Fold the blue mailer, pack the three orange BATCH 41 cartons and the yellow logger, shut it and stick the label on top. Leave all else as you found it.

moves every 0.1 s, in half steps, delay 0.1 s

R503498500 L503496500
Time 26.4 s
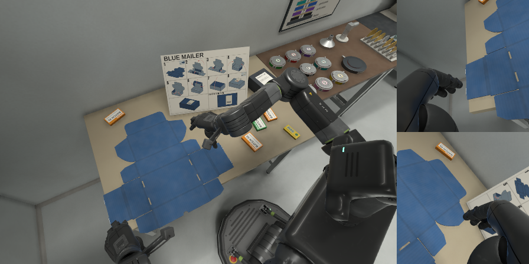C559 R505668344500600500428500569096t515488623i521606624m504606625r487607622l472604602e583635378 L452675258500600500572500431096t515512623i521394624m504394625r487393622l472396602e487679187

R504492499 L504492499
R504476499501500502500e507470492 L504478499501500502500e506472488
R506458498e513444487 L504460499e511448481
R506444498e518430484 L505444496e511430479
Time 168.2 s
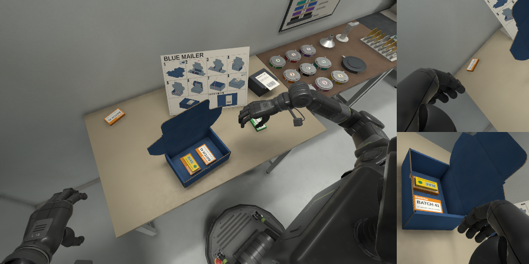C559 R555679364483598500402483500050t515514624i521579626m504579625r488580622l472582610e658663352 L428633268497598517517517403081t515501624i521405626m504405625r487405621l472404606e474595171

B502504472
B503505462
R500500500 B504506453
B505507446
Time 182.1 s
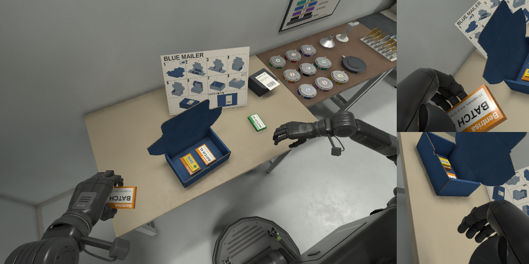C559 R590689346483598504403483518050t515514624i521579626m504579625r488580622l472582610e693665317 L447633277500598518499518402050t515487625i521421625m504421625r488422622l472424609e463625182

B494494521
B497497511
hold
hold
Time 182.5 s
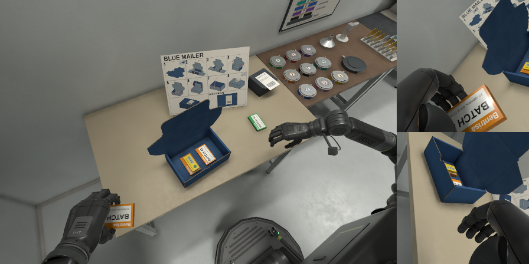C559 R586689346483599503402483513050t515514624i521579626m504579625r488580622l472582610e690665323 L448633268499598518504518402050t515487625i521421625m504421625r488422622l472424609e471625172

hold
hold
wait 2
L500500500
L496504498
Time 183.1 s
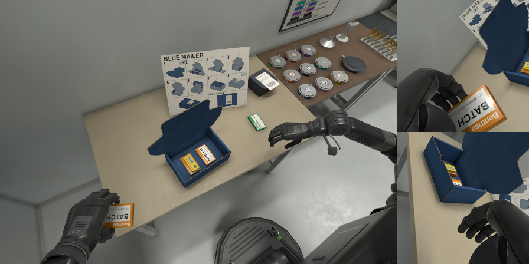C559 R586689346483599503402483513050t515514624i521579626m504579625r488580622l472582610e690665323 L447633268499598517504517402050t515487625i521421625m504421625r488422622l472424609e470625172

L491510495
L485518491500498500500
L481524489497498500500
L479532489
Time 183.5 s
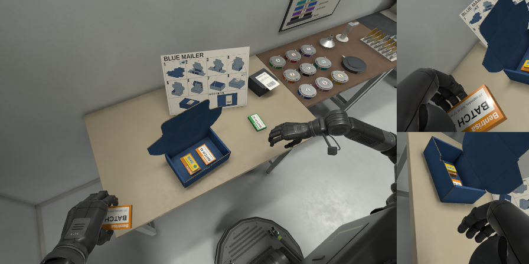C559 R586689346483599503402483513050t515514624i521579626m504579625r488580622l472582610e690665323 L445635267499598518504518402050t515487625i521421625m504421625r488422622l472424609e471626171

L479538489
L478544492498500501500
L481548495
L483552498497500500500
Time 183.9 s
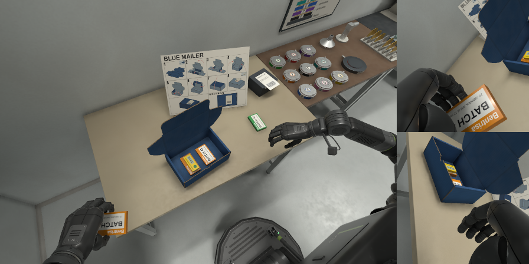C559 R586689346483599503402483513050t515514624i521579626m504579625r488580622l472582610e690665323 L441643265499599516505516401050t515487625i521421625m504421625r488422622l472424609e471630170

L488554501497502500500t501488499i499505500e500514497
L493552508497504500500e500508500
L499548511498504501500e498502501
L501540514498504501500e500494503
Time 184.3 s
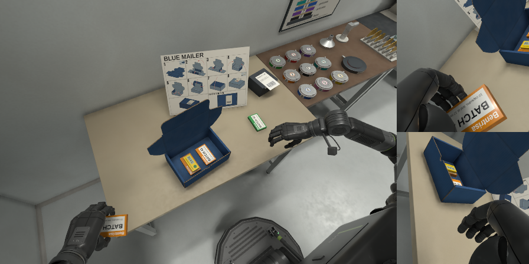C559 R586689346483599503402483513050t515514624i521579626m504579625r488580622l472582610e690665323 L438653265500599514504514401050t515486625i521421625m504421625r488422622l472424609e471633170

L503532513498504501500e498492504
L503524508t500490498i500506499e498496504
L505520509500502500500e498494504
L508528517497504500500m500503500e496480508
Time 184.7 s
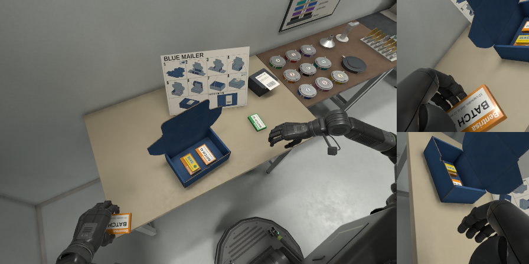C559 R586689346483599503402483513050t515514624i521579626m504579625r488580622l472582610e690665323 L438662267500599513501513401050t516486625i521421626m504421625r488422622l472424609e471632170

Re500498497 L515544532497508500500t500489499e485592539
L529562553497514500500
L552582586496524501500t499488499m500503499
L582592621494534499500
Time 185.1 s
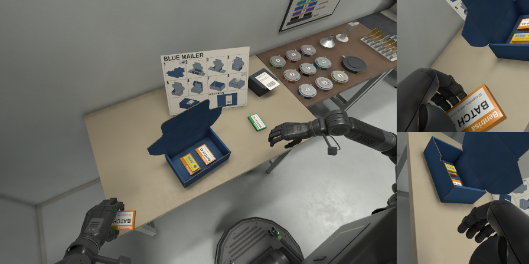C559 R586689346483599503402483513050t515514624i521579626m504579625r488580622l472582610e690665322 L440668271500599511498511401050t516486624i521421625m504421626r488422622l472424609e470629172

L602584641494540499500
L601548627494538499500t500489499
L594514607496536501500
L599504601497538502500
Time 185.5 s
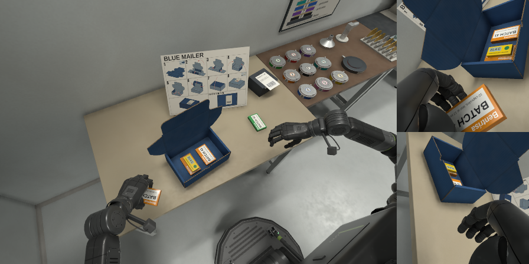C559 R586689346483599503402483513050t515514624i521579626m504579625r488580622l472582610e690665322 L457682295502600507473507404050t515486624i521421625m503421625r488422622l472424609e463625195

L599496595497538502500
L600488589498540501500
L598482581498538501500
L591478571498536504500
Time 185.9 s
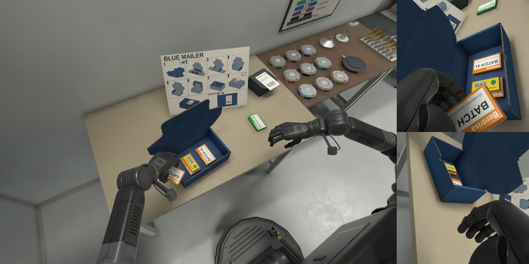C559 R586689346483599503402483513050t515514624i521579626m504579625r488580622l472582610e690665322 L477682316503600503447504415050t515486624i521421625m503421625r488422622l472424609e463618220

L585474560498534504500
L577474549498532501500
L566476540498528501500t499488499
L553478532498522501500
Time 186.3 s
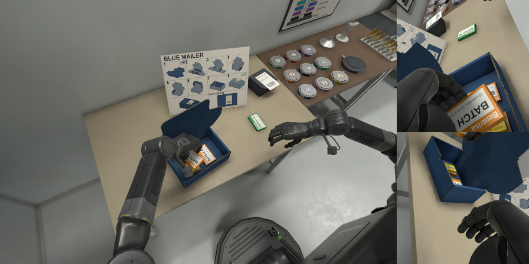C559 R586689346483599503402483513050t515514624i521579626m504579625r488580622l472582610e690665322 L495678329501600501428502431050t515486624i521421625m503421625r488422622l472424609e468614239

L541482524500518500500e518500539
L529486515501514502500
Re500502503 L520490510500510500500
Re500494497 L509492505
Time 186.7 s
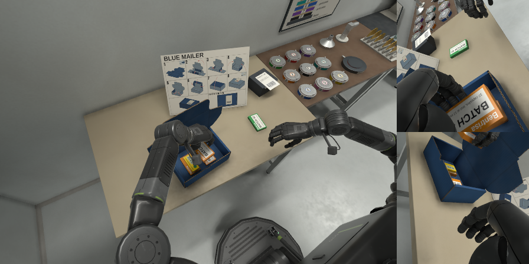C559 R586690346483599503402483513050t515514624i521579626m504579625r488580622l472582610e690666323 L504674335500600501419500442050t515486624i521421625m503421625r488422622l472424609e472615248

Re501486492 L504488502500502500500
Re498492491
Re498494491 L500500500
Re498494491
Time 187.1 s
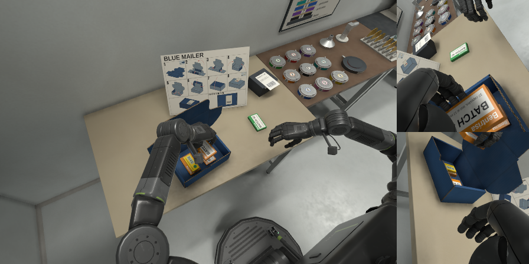C559 R586689346483598503402483513050t515514624i521579626m504579625r488580622l472582610e691666324 L506673336501600502418501443050t515486624i521421625m503421625r488422622l472424609e472616248

Re498494491
Re498494491
Re498494491
Re498494491
Re498494491
L500498497500500500500
L492498481498498501500
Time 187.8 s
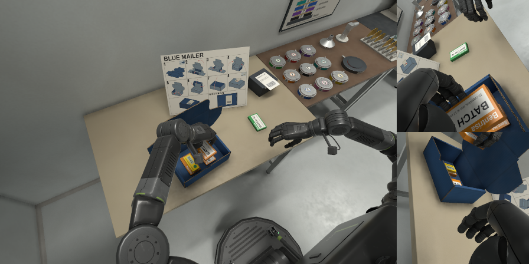C559 R586689346483598503402483513050t515514624i521579626m504579625r488580622l472582610e691666324 L506674336501600501418501442050t515486624i521421625m503421625r488422622l472424609e472616248

L478498456497494502500
L465496429498488501500
L457496409500484500500e469482405
L451498398500482500500e474478391
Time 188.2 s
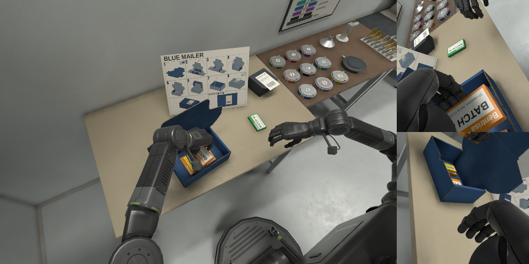C559 R586689346483599503402483513050t515514624i521579626m504579625r488580622l472582610e691666324 L503674330499600500420500440050t515486624i521421625m503421625r488422622l472424609e468615240

L452496396499480498500e480482386
L452498396499480498500
L451496398500480500500
L450498397500480500500
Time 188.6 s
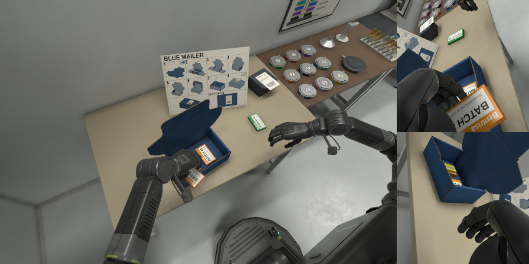C559 R586689346483599503402483513050t515514624i521579626m504579625r488580622l472582610e691666324 L493673310500600500429500430050t515486624i521421625m503421625r488422622l472424609e464612216

L450498397500480500500
L453498397497480500500
L453498397497480500500
L453498400498480501500
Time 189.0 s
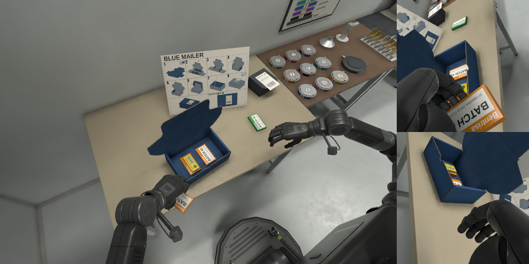C559 R586689346483599503402483513050t515514624i521579626m504579625r488580622l472582610e690666324 L482673286500600501441501419050t515486624i521421625m503421625r488422622l472424609e464619191

L451498401498480501500
L456498410497482500500
L462496425497486500500
L476496453498492501500
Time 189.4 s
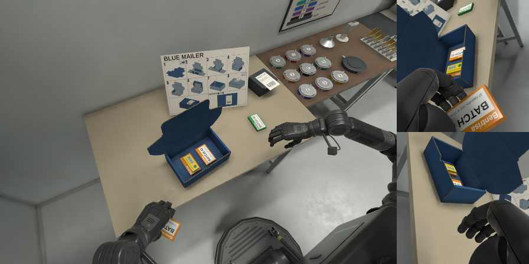C559 R586689346483599503402483513050t515514624i521579626m504579625r488580622l472582610e690666324 L473673268500600501452501412050t515486624i521421625m503421625r488422622l472424609e471635170

L490498480498496501500
hold
hold
hold
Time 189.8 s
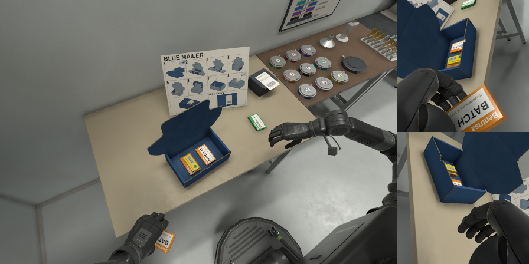C559 R586689346483599503402483513050t515514624i521579626m504579625r488580622l472582610e690666324 L469673259500600500457500410050t515486624i521421625m503421625r488422622l472424609e474641166

L500498500
hold
hold
Le499510506
hold
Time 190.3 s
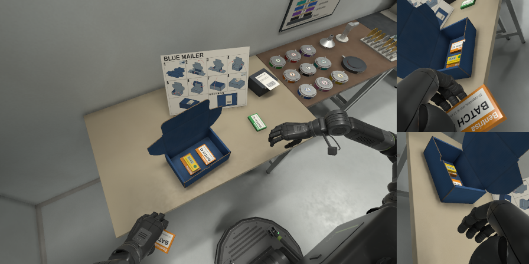C559 R586689346483599503402483513050t515514624i521579626m504579625r488580622l472582610e690666324 L469673259500600500457500410050t515486624i521421625m503421625r488422622l472424609e474641166

Le499520508
L500498500e499524508
Le499526508
Le499526508
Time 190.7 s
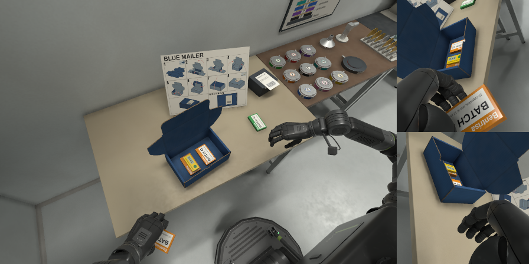C559 R586689346483599503402483513050t515514624i521579626m504579625r488580622l472582610e690666324 L469673259500600500457500410050t515486624i521421625m503421625r488422622l472424609e473645167

Le501532507
Le500538513
Le501542517
Le500542520
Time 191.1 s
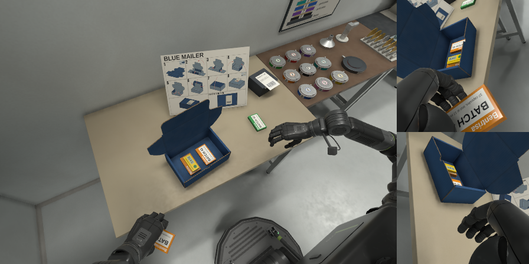C559 R586689346483599503402483513050t515514624i521579626m504579625r488580622l472582610e690666324 L469673259500600500457500410050t515486624i521421625m503421625r488422622l472424609e473651169

hold
hold
hold
L509502521500506500500
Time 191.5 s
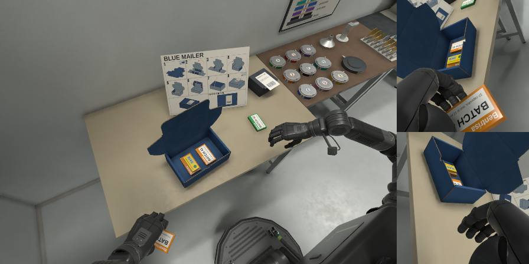C559 R586689346483599503402483513050t515514624i521579626m504579625r488580622l472582610e690666324 L469673259500600500457500410050t515486624i521421625m503421625r488422622l472424609e473657172

L516506543500510500500e478454517
L516508553500510500500e476476534
L516508553500510500500e480524556
L517508555502512499500e484550571
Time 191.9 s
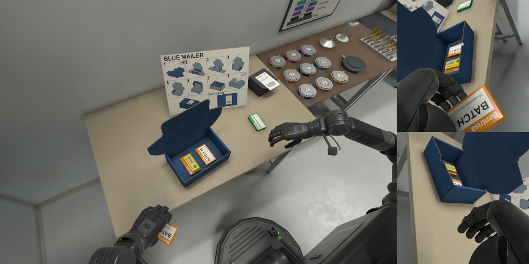C559 R586689346483599503402483513050t515514624i521579626m504579625r488580622l472582610e690666324 L471674264500600499453499412050t515486624i521421625m503421625r488422622l472424609e470651175

L518508559503512500500e487552578
L524512573501514502500
L530512588501518502500
L533514598500522500500t501488499i501506500
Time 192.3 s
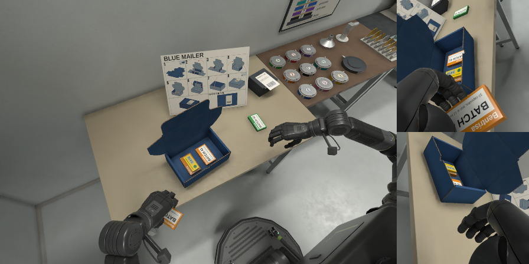C559 R586689346483599503402483513050t515514624i521579626m504579625r488580622l472582610e690666324 L475677278500600500445500417050t515486624i521421625m503421625r488422622l472424609e467662192

L535516600500522500500
L533516598500522500500
L534516595503520500500
L533514594503520500500
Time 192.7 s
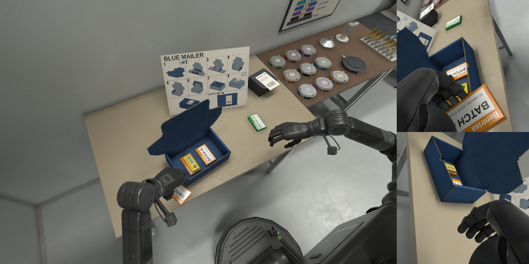C559 R586689346483599503402483513050t515514624i521579626m504579625r488580622l472582610e690666324 L482680299500600499432500427050t515486625i522421626m503421625r488422622l472424609e468668217

L534516595501520502500
L537516596500520500500
L543516594501518502500t500489499
L549514589503514500500i500505500m500502500
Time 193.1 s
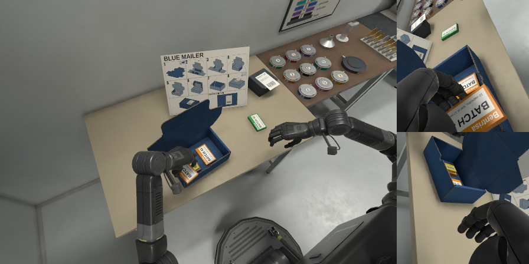C559 R586689346483599503402483513050t515514624i521579626m504579625r488580622l472582610e690666324 L489684319500600499422500437050t515486625i522421626m503421625r488422622l472424609e473669238

L557514583503508500500
L562516576503504500500
L564516569
L557512557t500491499i500505499
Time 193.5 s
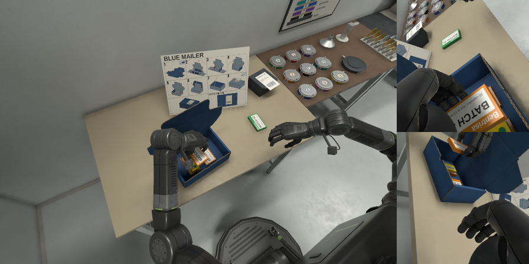C559 R586689346483599503402483513050t515514624i521579626m504579625r488580622l472582610e691666324 L500688337500600500418500443050t515486625i522421626m503421625r488422622l472424609e482667255

L545508541500500500500
L524502522
Lt499490499
Lt499489498i500506499m500503499
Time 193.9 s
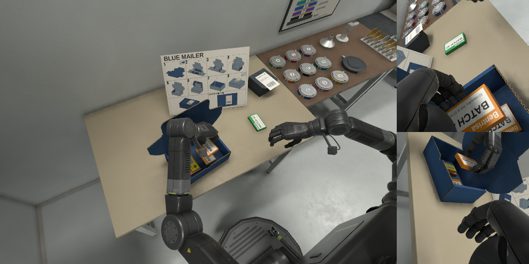C559 R586689346483599503402483513050t515514624i521579626m504579625r488580622l472582610e691666324 L510690347500600499417500444050t515486624i522421626m503421625r488422622l472424609e488666264

hold
hold
Lt500488499
hold
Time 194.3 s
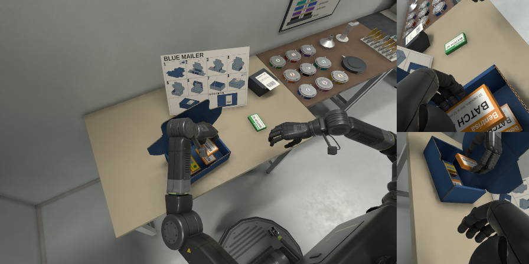C559 R586689346483599503402483513050t515514624i521579626m504579625r488580622l472582610e691666324 L510690347500600500418500443050t515486624i522421625m503421625r488422622l472424609e488666264

L499498496
L498498494
hold
hold
hold
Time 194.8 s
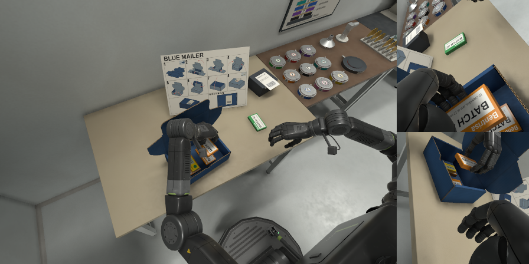C559 R586689346483599503402483513050t515514624i521579626m504579625r488580622l472582610e691666324 L509690347500600500417500443050t515486624i522421625m503421625r488422622l472424609e488666263

L499522498
L497548500
L497574500
L499580498
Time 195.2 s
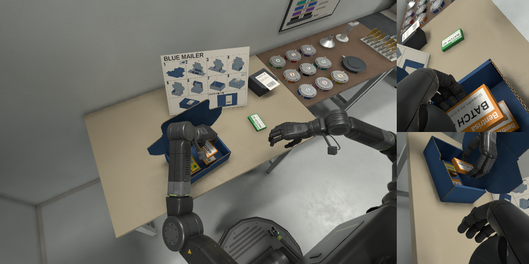C559 R586689346483599503402483513050t515514624i521579626m504579625r488580622l472582610e691666324 L509695347500600500418500443050t515486624i522421625m503421625r488422622l472424609e488668263

L500570497
L500550497
L500534497
L500524497
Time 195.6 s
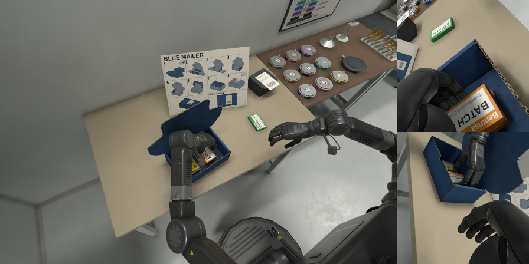C559 R586689346483599503402483513050t515514624i521579626m504579625r488580622l472582610e691666324 L509710347500600500418500443050t515486624i522421625m503421625r488422622l472424609e491674261

L500512497
hold
L499498498
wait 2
R485474487500508500500t500505500i500495500m500496500r500495500l500496500 Lt500494500i500503500m500502500r500501500
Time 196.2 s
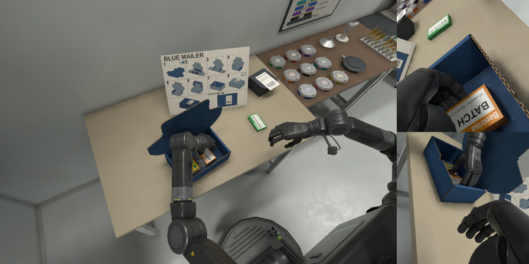C559 R586689346483599503402483513050t515514624i521579626m504579625r488580622l472582610e691666324 L509713347500600500417500443050t515486624i522421625m503421625r488422622l472424609e491676260

R468448475500516500500 Lt499500500i500501500m500501500r500501500
R452424464501522502500t500502500i500499500m499500500l500496500 Lt500501500i500499500m500499500r500499500l500499500
R446414461501526502500t500506499i499497499m500499500 L498494497t500501500i500498500m500498500r500498500l500498500
R442408459501528502500t500501500i500498500m500500501 L498470497t500501500i500497500m500497500r500497500l500497500
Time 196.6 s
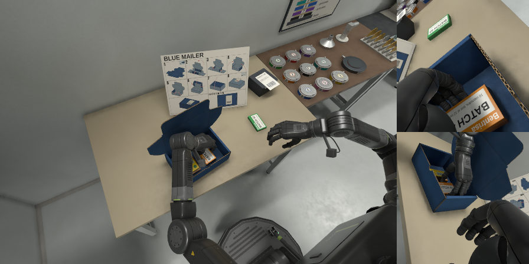C559 R579678341483598505405482525043t515518624i521575626m504577625r488575622l472577610e683668329 L509713347500600500418500443053t515488624i522420625m503420625r488421622l472423609e491676260

R441408457500528500500t500505499i500496499m500498500 L499442498t500502500i500497500m500497500r500497500l500496500
R443408456500528500500t500498500i500501500 L496414495t500507500i500493500m500492500r500491500l500488500
R443406456501528502500e357436563 L490406487503500500500e474464500
R443406456501528502500e373396556 L468428462508500501500i499495500
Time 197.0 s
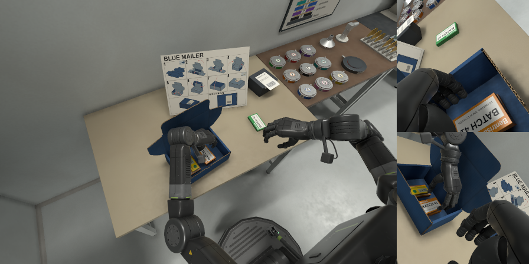C559 R567660333483598508412481543038t515521624i521573625m504575625r488575622l472577610e657666343 L508700347500600500418500443064t515493624i522414625m503414625r488414622l472413610e490672261

R440408458501528502500e392366541 L442466436511498501500l501498499
R430412466501528502500e404354524 L427492420513498500500
R421422480501528502500e418358505 L423500418514500502500
R412446508500524500500e439382494 L425504419514500502500
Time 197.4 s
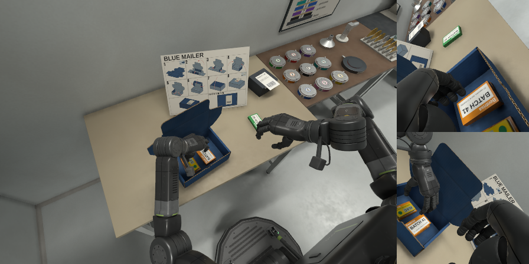C559 R554642326485598512422480560041t515519624i521574625m504575625r488575622l472577610e633641352 L497694334499600509418504443069t515496624i521411625m503411625r488411622l473412609e480672250

R406470533501520502500e450420488 L430502423514500502500
R405488551500514503500e446466486 L442504436511500501500
R406498558500512503500e442494487 L456502450508500501500
R405504561500512503500e441500485 L476500473
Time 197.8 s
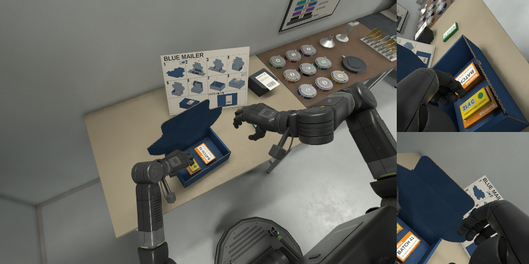C559 R534637333487598514431481570041t515519624i521574625m504575625r488575622l472577610e621623350 L483695320497598518418508443069t515496624i521411625m503411625r488411622l473412610e474675231

R405504561502512503500
R405504561502510503500
R405504561501510502500
R407504560500510503500
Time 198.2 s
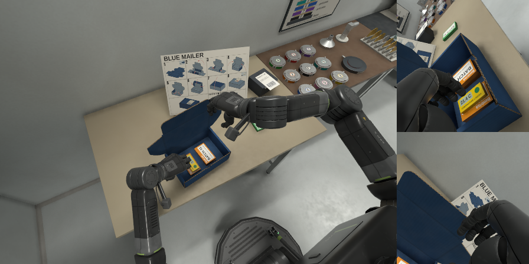C559 R514638345488598516437480576041t515519624i521574625m504575625r488575622l472577610e607623346 L481695318498598519418509443069t515496624i521411625m503411625r488411622l473412610e473675227

R410502557501510504500
R424502549502510503500
R442502540502508503500
R470502523
